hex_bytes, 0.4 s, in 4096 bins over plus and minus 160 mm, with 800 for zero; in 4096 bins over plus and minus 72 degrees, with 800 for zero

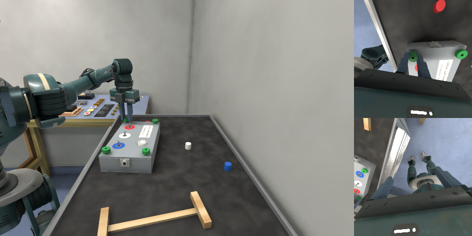R -386 157 313, 0 100 0, -71 0 -70, 110. L -205 291 726, 1 100 0, 96 -1 -29, 23. Base. Camera 1457, 1 37 93, 100 -3 0

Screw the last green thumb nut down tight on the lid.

80080080080080080000080B7FB8027FB802D4EE4A800800800
